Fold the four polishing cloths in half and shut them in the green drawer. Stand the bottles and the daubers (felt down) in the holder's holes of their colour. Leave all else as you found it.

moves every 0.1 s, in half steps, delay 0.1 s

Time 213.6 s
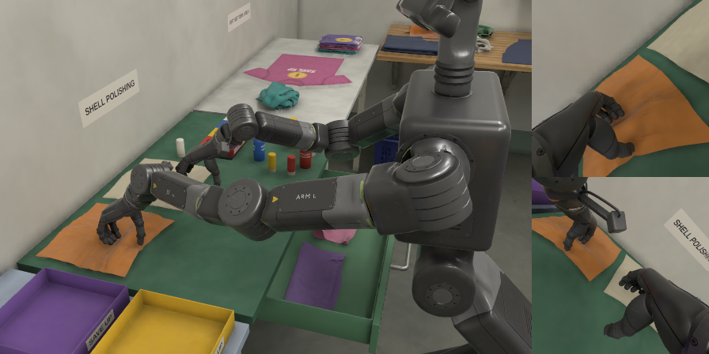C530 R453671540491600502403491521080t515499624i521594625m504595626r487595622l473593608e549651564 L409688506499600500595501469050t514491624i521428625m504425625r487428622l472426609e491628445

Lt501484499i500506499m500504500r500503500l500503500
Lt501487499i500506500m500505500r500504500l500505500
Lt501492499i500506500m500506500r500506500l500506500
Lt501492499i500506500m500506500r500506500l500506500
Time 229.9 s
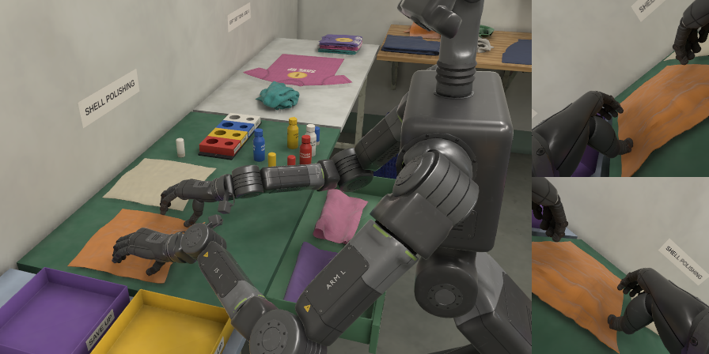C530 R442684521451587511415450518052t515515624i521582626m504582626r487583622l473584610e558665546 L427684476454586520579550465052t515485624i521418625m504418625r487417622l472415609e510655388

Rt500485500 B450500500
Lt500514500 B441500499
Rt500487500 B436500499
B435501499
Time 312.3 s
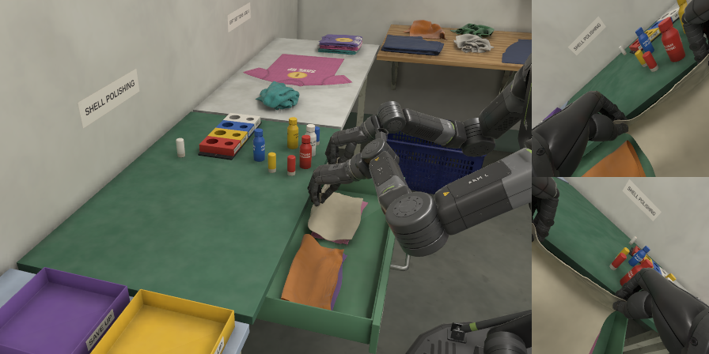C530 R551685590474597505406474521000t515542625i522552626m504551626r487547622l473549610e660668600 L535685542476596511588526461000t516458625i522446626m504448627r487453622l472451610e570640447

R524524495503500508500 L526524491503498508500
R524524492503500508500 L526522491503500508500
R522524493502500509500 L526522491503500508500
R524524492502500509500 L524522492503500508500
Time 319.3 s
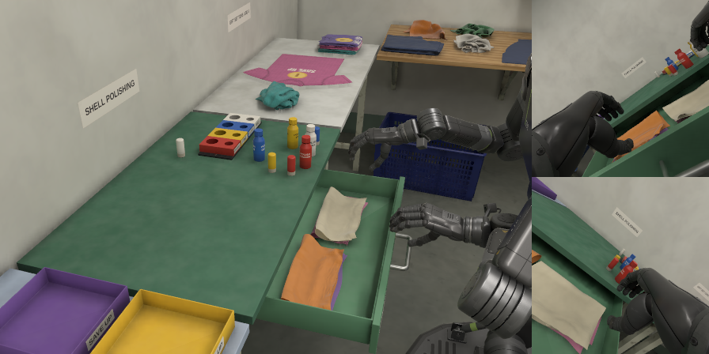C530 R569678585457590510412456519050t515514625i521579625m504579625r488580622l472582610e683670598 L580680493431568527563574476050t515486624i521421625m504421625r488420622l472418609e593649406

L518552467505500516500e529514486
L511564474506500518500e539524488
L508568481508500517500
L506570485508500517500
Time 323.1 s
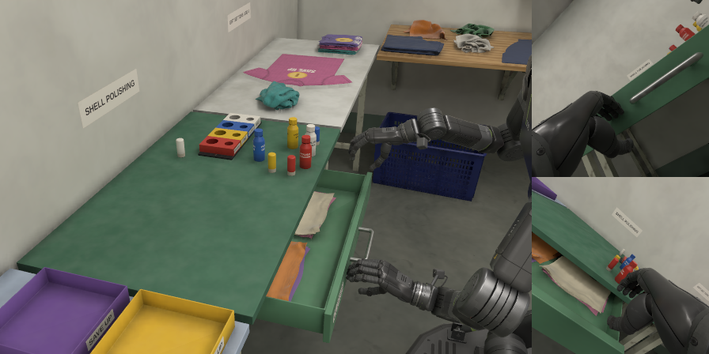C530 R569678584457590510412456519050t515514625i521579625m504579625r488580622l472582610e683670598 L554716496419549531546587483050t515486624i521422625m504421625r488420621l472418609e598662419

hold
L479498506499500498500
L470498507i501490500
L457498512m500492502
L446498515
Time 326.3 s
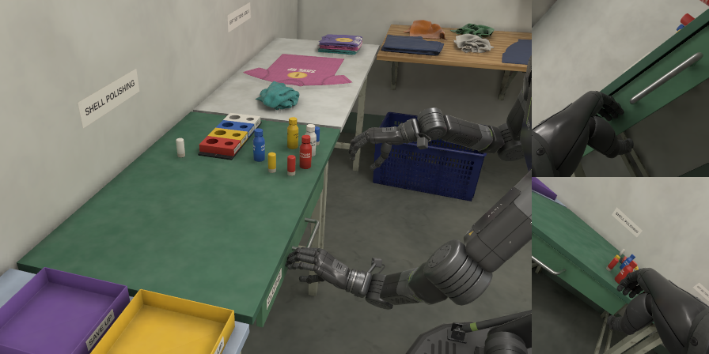C530 R569677585457590509412456519049t515515625i521579625m504579625r488579622l472580610e680670598 L517716508419550532546587482051t515486624i521421626m504420626r488420621l472418609e587660436

R474448495500494493500t500506499i500497500m500498500r500499500l500499500 L534486472496502491500e495480444
R471436494498494491500t500497500i500499500 L551486465494502489500i500499500m500501499e499476436
R470432493498494491500 L558484461496504491500i499507500m500505499
R464432492497492490500 L556478461496502491500i499509500m500506499
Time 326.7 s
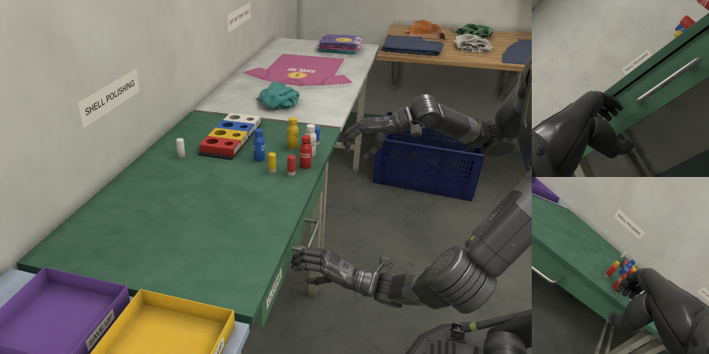C530 R563667584462592507409461516042t515520624i521576625m504576625r488577622l472579609e667667603 L524714502422555531551584480057t515486624i522412626m504416626r488420621l472418609e587656424

R460440493497492490500 L548472461496504488500
R450448493499492488500 L537458462495504486500
R441458491499494488500 L528450461495506486500
R433464490499494488500 L523440460495504486500
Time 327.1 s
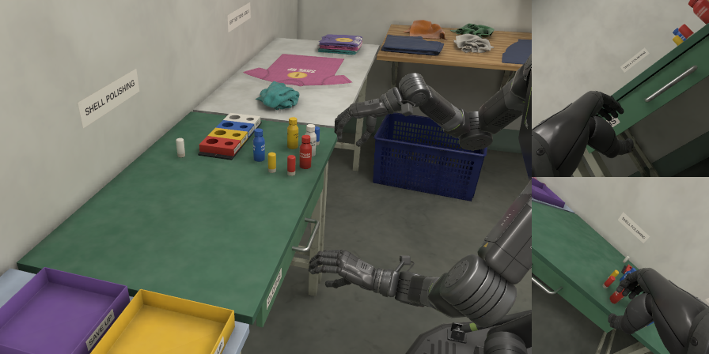C530 R555656582469595504406468512044t515517624i521576625m504576625r488577622l472579609e650662604 L533708495428562530557578476051t515486624i521420626m504420626r488420621l472418609e589648411

R430468493499494488500 L521440462495504486500e501438437
R431470494499492488500 L520440463493506488500
R431470494499492488500 L520440463493506488500
R431474494499492488500 L521440462494506485500
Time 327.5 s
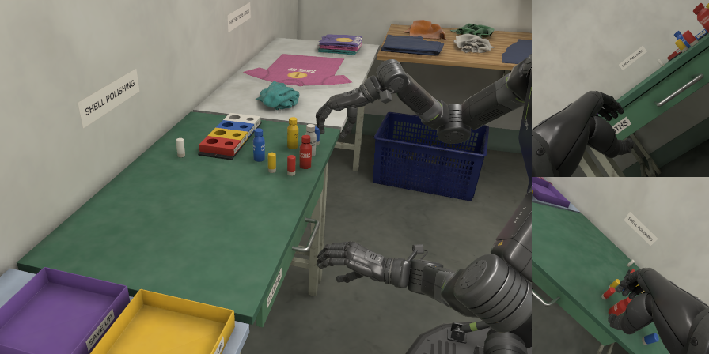C530 R542651581477597502403477508044t515517624i521576625m504576625r488577622l472579609e634654602 L537697487435569530563572470051t515486624i521420626m504421626r488420621l472418609e589637399

R430478493499494488500 L520436463494506485500
R428486494499494488500 L515434466492506486500
R427494492500494490500 L510432470491508484500
R426498495500492490500 L508432471490510483500
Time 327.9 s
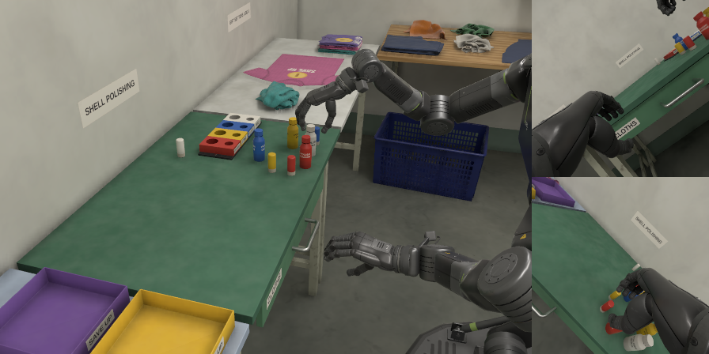C530 R528647579485599500401485503044t515517624i521576625m504576625r488577622l472579609e620645597 L541686480443577528569564464051t515486624i521420626m504421626r488420621l472418609e594624388

R426498495500492490500 L507430472491510482500
R433496497500494490500 L508436477492508483500
R442496496500496493500 L507444480493508488500
R456498498499496496500 L505456484493506490500
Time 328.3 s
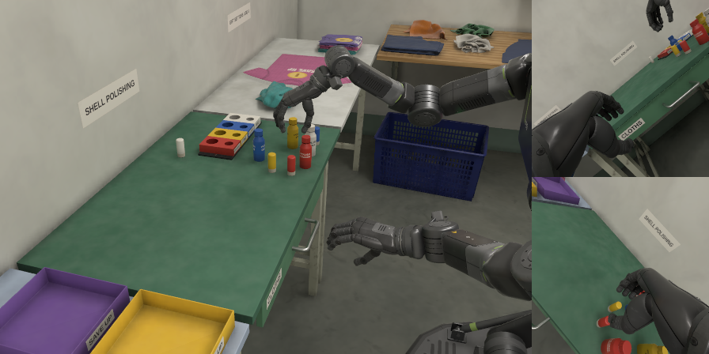C530 R514647578493600500400493499044t515517624i521576625m504576625r488577622l472579609e609634591 L542674475454585527573553457051t515486624i521420626m504421626r488420621l472418609e600612381

R470498500500496497500 L504468489495504494500
R486498501 L505482496
hold
hold
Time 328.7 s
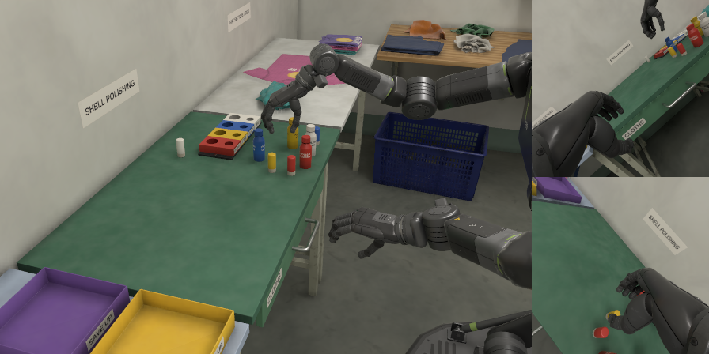C530 R508648577496600500400496496044t515517624i521576625m504576625r488577622l472579609e606630589 L543669473458587526574549453051t515486624i521420626m504421626r488420621l472418609e602609379

hold
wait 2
R505498504 L502496503
hold
R505498504
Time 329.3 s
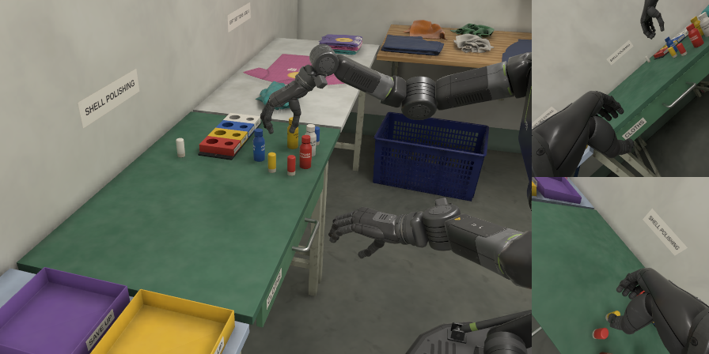C530 R508648578495600500400495497044t515517624i521576625m504576625r488577622l472579609e606631589 L543669473458587526574549453051t515486624i521420626m504421626r488420621l472418609e602609379

hold
hold
L503498500
B502499500
B509498500
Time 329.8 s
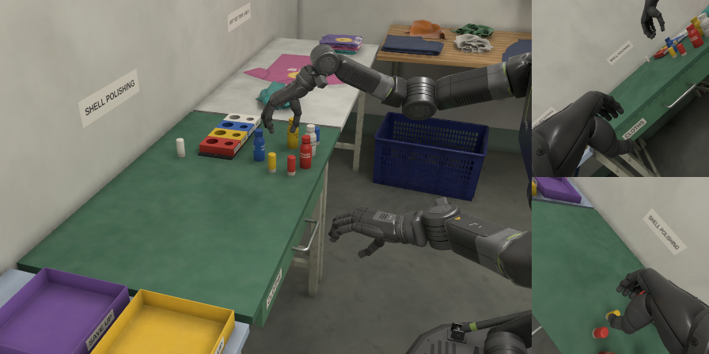C530 R508647578495600500400495497044t515517624i521576625m504576625r488577622l472579609e606631589 L543669473458587526574549453051t515486624i521420626m504421626r488420621l472418609e602609379

B519495500
B530492500
B539490500
B547488500
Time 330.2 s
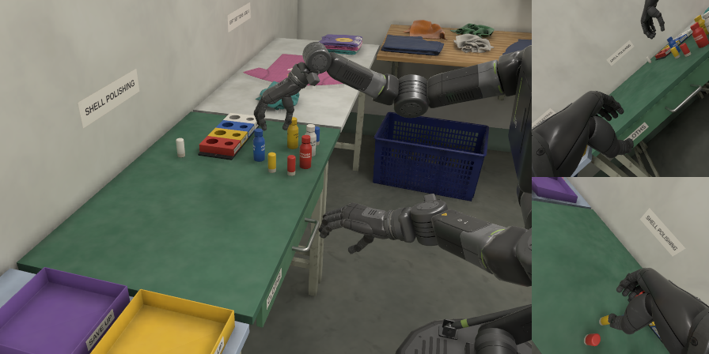C530 R499647584495600500400495497044t515517624i521576625m504576625r488577622l472579609e596631595 L534669479458587526574549453051t515486624i521420626m504421626r488420621l472418609e592609385

B554486500
B559484500
B562484500
B563484500
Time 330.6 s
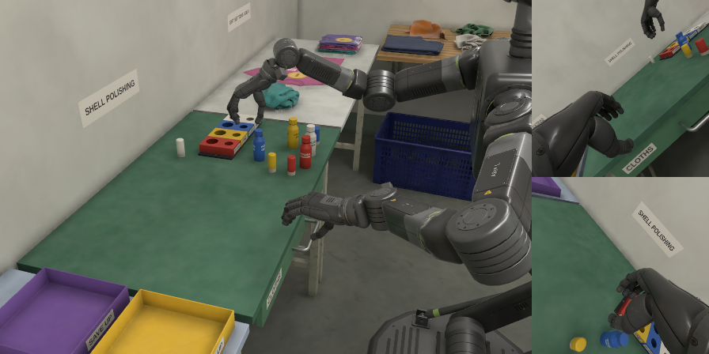C530 R478647597495600500400495497044t515517624i521576625m504576625r488577622l472579609e575631609 L512669492458587526574549453051t515486624i521420626m504421626r488420621l472418609e571609398

B563484499
B560484499
L503496500500500500500 B557485500
B551487500
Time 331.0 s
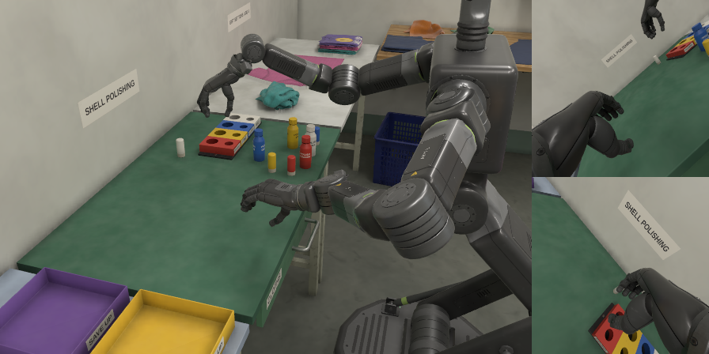C530 R455648612495600500400495497044t515517624i521576625m504576625r488577622l472579609e553631623 L490669507459587526574549453051t515486624i521420626m504421626r488420621l472418609e549609412

L506496501 B545489500
B536491500
B526493500
B516496500
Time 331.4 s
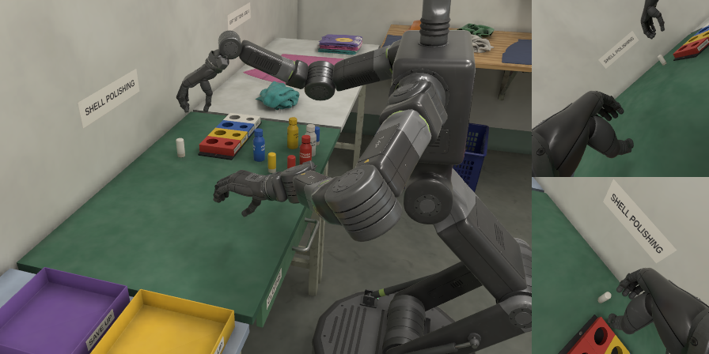C530 R441648620496600499400495497044t515517624i521576625m504576625r488577622l472579609e539631631 L476669515459587526574548453051t515486624i521420626m504421626r488420621l472418609e535609421

hold
hold
B500500500
hold
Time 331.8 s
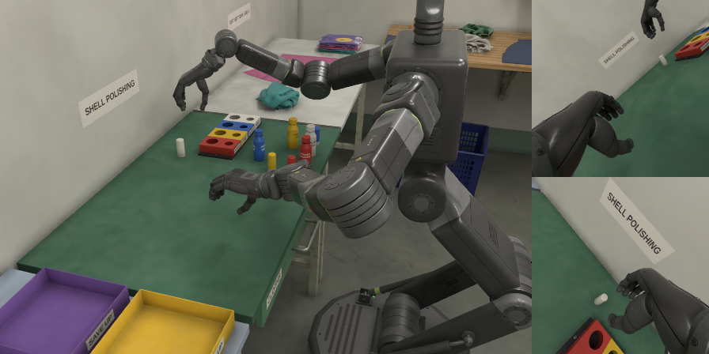C530 R441647621495600500400495497044t515517624i521576625m504576625r488577622l472579609e538631632 L475668516458587526574549453051t515486624i521420626m504421626r488420621l472418609e534609422

hold
hold
hold
hold
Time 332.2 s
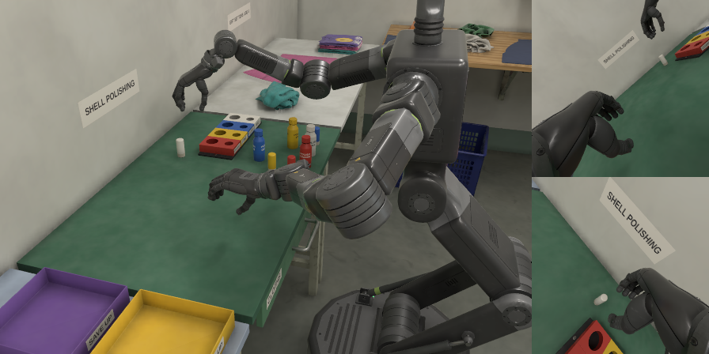C530 R440648621495600500400495497044t515517624i521576625m504576625r488577622l472579609e537631632 L474669516459587526574549453051t515486624i521420626m504421626r488420621l472418609e533609422

hold
R498504501
R492512503
R486522501500498500500
